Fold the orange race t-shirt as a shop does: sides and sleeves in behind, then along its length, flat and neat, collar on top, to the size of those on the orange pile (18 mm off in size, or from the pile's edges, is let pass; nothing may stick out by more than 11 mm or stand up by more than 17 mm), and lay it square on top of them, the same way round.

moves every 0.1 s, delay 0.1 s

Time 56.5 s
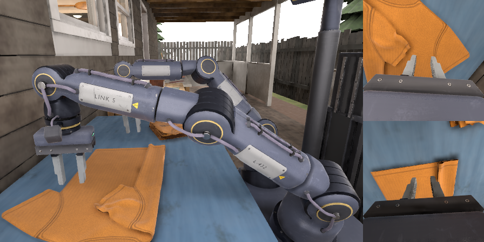C517 R448572455507600495600492497032e521516476 L430572366493600506403495474034e510531356

R484502499497504502500 L483503499504485505500
R484503498497505502500 L482504499504484505500
R483503498496505502500 L482505499505483505500
R483504498496505502500 L482504500505483506500
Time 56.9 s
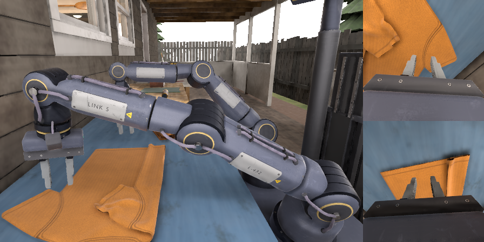C517 R442573455505599490599494491032e516521475 L423573365486599509411491455034e507537357

R484504499496505502500 L482504499505483506500
R484504499496505502500 L482505500505483506500
R483505498496505502500 L482505499505482506500
R484505497496505502500 L483505499505482506500
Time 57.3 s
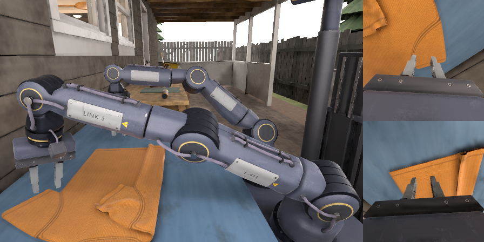C517 R435575455502599484599496485032e511526474 L415575365475596511426489434034e505541358

R484505498496506502500 L483506499505482506500
R485506499496506502500 L483506499505482506500
R485507498496505502500 L484506499505482506500
R485507498496505503500 L484507499505482506500
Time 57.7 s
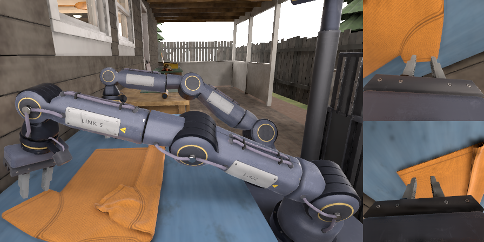C517 R428578454498598479597497477032e507533473 L407578365465593510447489416034e504542357

R487506497496505502500 L486506499504483506500
R488506498496505502500 L486507500504483505500
R488507498497505502500 L487506500504484505500
R489507499497505502500 L488507500505485505500
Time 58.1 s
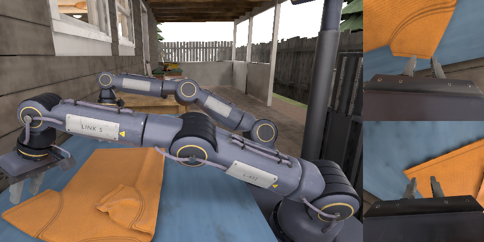C517 R421582453493596474595499469032e503538473 L400582365456589506472492404034e503544358

R490507498497505502500 L489505499504485506500
R491506498497504502500 L490506499504485505500
R492506498497504502500 L491505500504486505500
R492506498497504501500 L491506499503488504500
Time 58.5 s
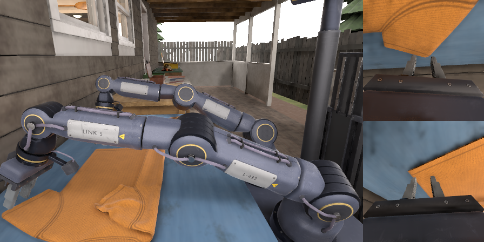C517 R417584453489595470593500464032e501542472 L395584365449586501492497400034e503544359

R494505498497503501500 L493505499503489504500
R495505498498502501500 L494505500503491503500
R498502500499502501500
L500500500500498501500
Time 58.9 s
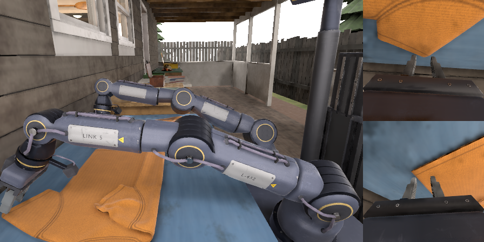C517 R414586452487594468592500461032e499546472 L393586365446584499503500400034e502546361

R502499500
L502499500500500500500
hold
hold
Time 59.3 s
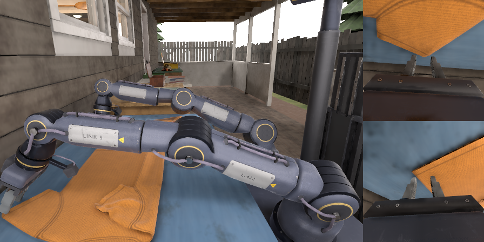C517 R414586452487594468592500461032e500545472 L393586365446584498503500400034e502546361

hold
hold
L503499500
R503499500
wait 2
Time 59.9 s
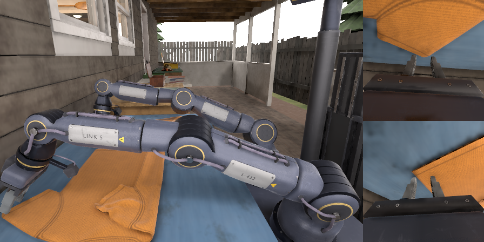C517 R415586452487594468592500461032e500544472 L393586365446584498503500400034e503545360

hold
R502501499 L502501500
R502503499 L502502500
R503505500 L503504500
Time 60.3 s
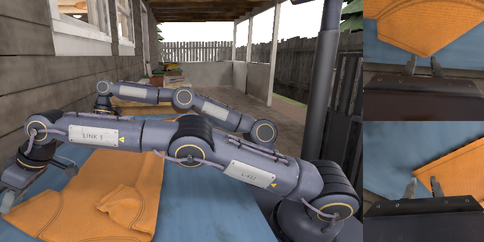C517 R415587452487594468592500461032e500544472 L393586365446584498503500400034e503544360

R503506500 L503506500
R503506500 L503507500
R502507499 L502507499
R502506500 L502505499
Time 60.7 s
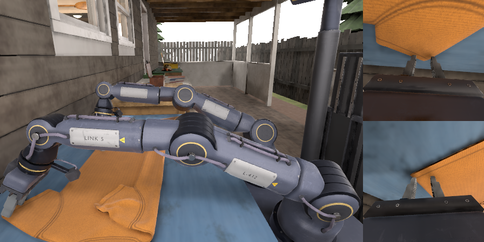C517 R415590452487594468592500461032e501542474 L394589365446584498503500400034e504543359

R502503500 L502503500
R502502500 L502503500
hold
hold
R502502499500500500495 L502502500500500499495
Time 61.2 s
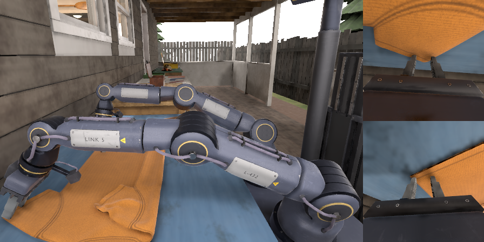C517 R415590452486594468592500461032e502542475 L394590365445584498503500400034e504542359

R503502499500500500490 L502502500500500499490
R504502499500500500490 L502502501500500500490
R504501498 L502502501500500500490
R504501498
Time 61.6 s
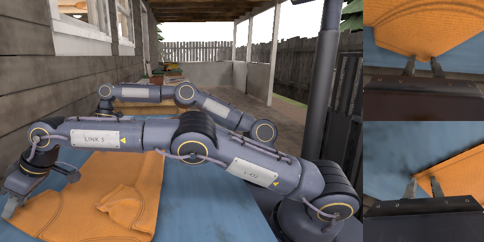C517 R416590452486594468592500460032e503540476 L394590365445584498503500400024e504542359

R504501498 L501502501500500499493
hold
R503501499500500500490 L501502501500500500496
R503501499500500500490
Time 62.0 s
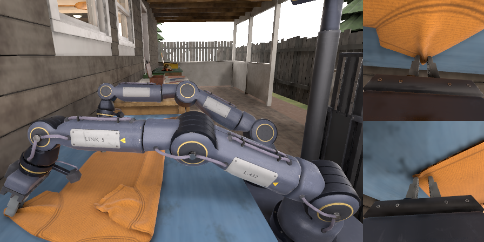C517 R417590451486594468592500460012e504538476 L394590365445584498503500400013e504542359

R504501499500499499492 L501502501500500500497
R504501499 L501502502
R503502499501500500497 L501502502500500499497
R503501499
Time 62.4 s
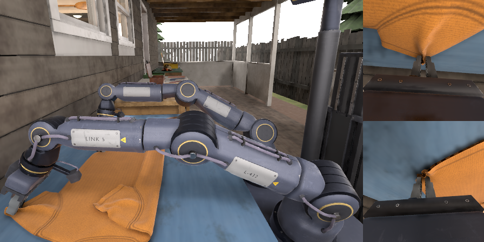C517 R418590451486594468592500461002e504538476 L394590366446584498503500400005e504542360

R504501499500500500506 L501502501500500500503
hold
hold
hold
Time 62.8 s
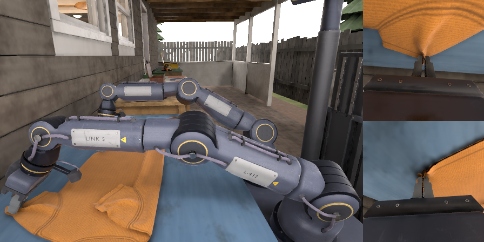C517 R418590451486594468592500461006e505536477 L394590366445584498504500400006e504542360

R501502499500500500495 L502502501500501499495
hold
hold
hold
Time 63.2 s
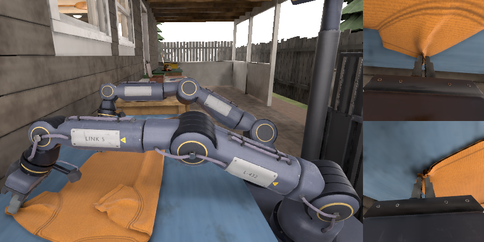C517 R418590451486594468592500460002e505536477 L394590366446584498503500400003e504543360

L501502500
R501502500
hold
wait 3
R502500500 L504498500
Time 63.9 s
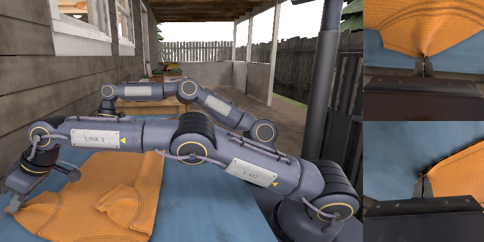C517 R418590451486594468592500461002e505536477 L394590366446584499503500400003e504543360

R503498500 L507494500
R504496500 L509490500
R505494500501499500500 L510488501
R506493500501497502500 L514485501
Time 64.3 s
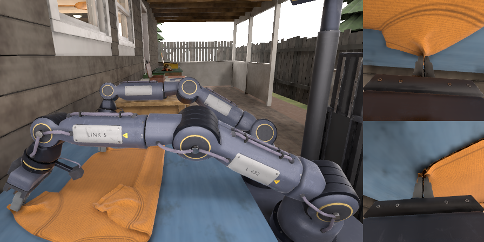C517 R420589451486594468592500461002e506535477 L397586366446584499503500400003e506538359

R507493500502496504500 L519482500500499501500
R508493501502495505500 L523479500
R508493500503494505500 L523479501
R508494500503493505500 L522480501
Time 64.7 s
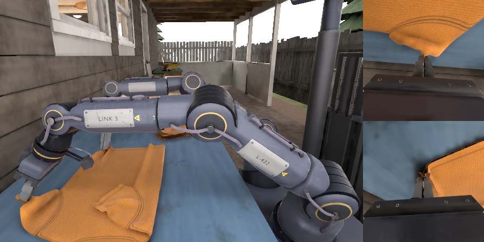C517 R422586451483594470594507468002e510529479 L404579366445584498503500400003e514526356

R508494500502494504500 L521481501500500500500
R508494500502494504500 L521480501
R508494501502494505500 L522480501500500501500
R509494500502494505500 L522480501
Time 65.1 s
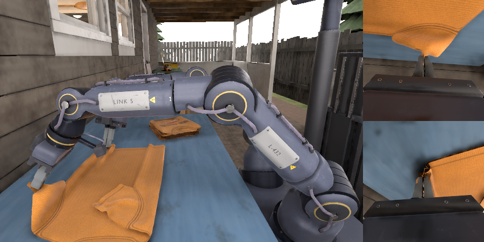C517 R425585451480594471596513476002e514525481 L413571366445583498503500400003e523517354

R509493501503494505500 L522480501
R508494500503494505500 L522480501
R507494499502494505500 L522480501
R507494500502494505500 L522480501500500501500
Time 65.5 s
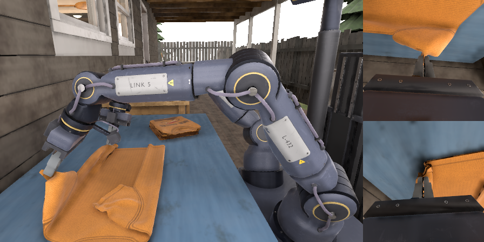C517 R428582451475593473597522486002e519520483 L422562366444583498503500400003e531510352

R508494501502494504500 L521481501
R507495500502495504500 L518486501
R506497500502497503500 L514492501
R505497500501498502500 L513495500
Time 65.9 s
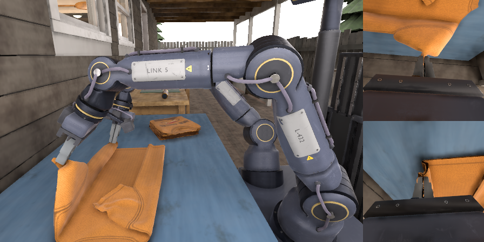C517 R430581451473593474596526493002e522517484 L429558367443582498503500400003e539506351

R505497501501498502500 L512495500
L508496500
R502499500 L504498500
hold
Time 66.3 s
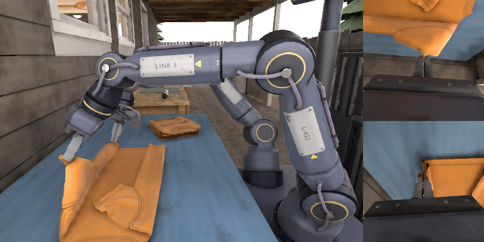C517 R432580451472592474596528494002e524516485 L432556367443582498503500400003e541504350

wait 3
R500499500
L500499500
hold
hold
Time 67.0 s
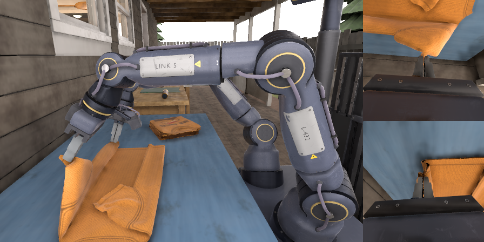C517 R431580451472592474596528494002e524516485 L431556367444583498503500400003e541504350

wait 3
R503499500 L507500500
R505499500501499501500 L513502500
R506499500501499502500 L517502500
R506500500501499502500 L517503501
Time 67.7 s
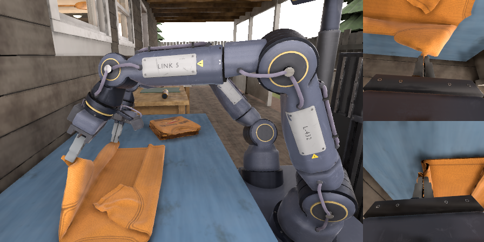C517 R432580451471592475596529495002e525515485 L434557367443582498503500400003e545503349

R505501501501500503500 L516507501
R505502501502500503500 L516512501
R506502501502500503500 L516514501
R506502500501500503500 L516514501
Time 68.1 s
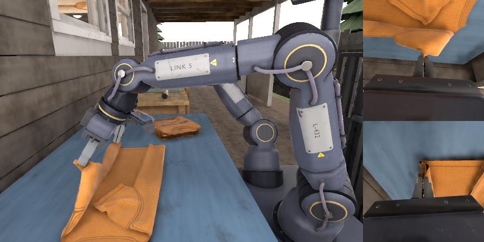C517 R434581451468592477595532496002e528513486 L441561367443582498503500400003e550501347

R506503500501500503500 L516514501
R506503501502500503500 L516514500
R505502501502499503500 L516514501
R505502500501499503500 L517514501
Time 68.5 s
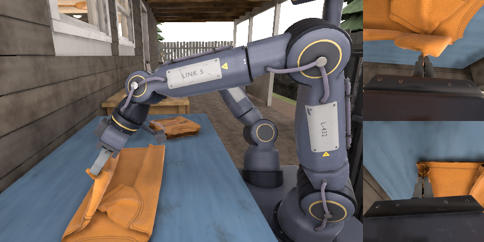C517 R436582451464591479593536497002e531511486 L447567367443582498503500400003e554499346

R505502501501500503500 L516514501
R506503501502501504500 L516514501
R506503500502500504500 L516514500
R505503501501500503500 L516514501
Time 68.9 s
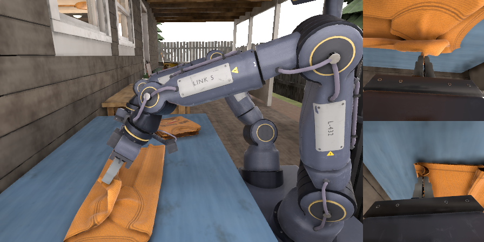C517 R438584451460589480591540498002e534509486 L453573367443582498503500400003e557499345

R505502501501500503500 L516514501
R506503501502500503500 L516515501
R506502500502500503500 L516514500
R505502501501500503500 L516513501
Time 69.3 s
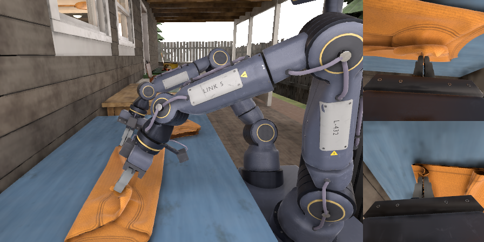C517 R440585452456588482590544499002e536508486 L460580367443582498503500400003e560498344

R505502501501500503500 L513509501
R506502501 L509506500
R506502500501500501500 L508505500
R505502500501500501500 L508503500
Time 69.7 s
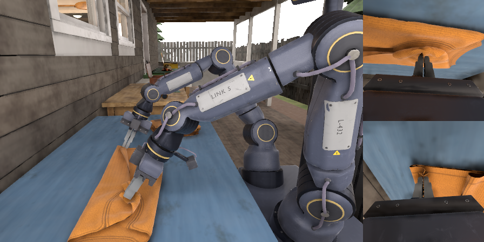C517 R442586452454587483588547499002e538506487 L464583368443582498503500400003e562498344

R503501500
R502499500500500501500 L503500500
hold
hold
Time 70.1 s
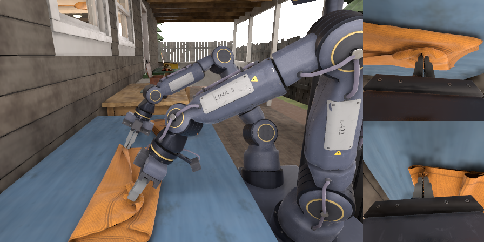C517 R443587452453587484588548500002e539506486 L466584368444582498503500400003e563498344

hold
R500498500 L497494500
R498497500 L494490500
R497496500500500499500 L492488500
R497496500 L492488499
